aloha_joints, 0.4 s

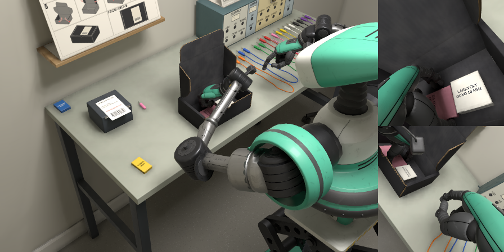R joints 37 77 -19 126 77 -70 16, 459 -264 982, 0 -1 -100, 91 42 -1, 0, tips 33 78 94, 29 109 121, 5 40 64, -10 37 59, -22 37 54. L joints 67 14 -69 93 23 -95 76, 547 -20 867, 1 0 -100, -98 -20 -1, 67, tips 15 -7 125, 23 -88 126, 6 -91 125, -10 -40 64, -22 -39 58. Torso joints 230. Base. Camera -300 767 1862, 57 -45 -68, -62 -78 0
[1.163, 0.252, -1.197, 1.627, 0.395, -1.653, 1.319, 0.70, 0.015, -0.007, 0.125, 0.023, -0.088, 0.126, 0.006, -0.091, 0.125, -0.010, -0.040, 0.064, -0.022, -0.039, 0.058, 0.638, 1.339, -0.324, 2.191, 1.338, -1.220, 0.273, 0.00, 0.033, 0.078, 0.094, 0.029, 0.109, 0.121, 0.005, 0.040, 0.064, -0.010, 0.037, 0.059, -0.022, 0.037, 0.054, 0.230, 0.000, 0.000, 0.000]

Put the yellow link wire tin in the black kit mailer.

[1.229, 0.234, -1.127, 1.663, 0.448, -1.757, 1.277, 0.75, 0.015, -0.003, 0.125, 0.023, -0.091, 0.126, 0.006, -0.090, 0.125, -0.010, -0.040, 0.065, -0.021, -0.039, 0.059, 0.637, 1.340, -0.323, 2.191, 1.339, -1.219, 0.273, 0.00, 0.033, 0.078, 0.094, 0.029, 0.110, 0.121, 0.005, 0.041, 0.064, -0.010, 0.037, 0.059, -0.022, 0.037, 0.055, 0.230, 0.000, 0.000, 0.000]
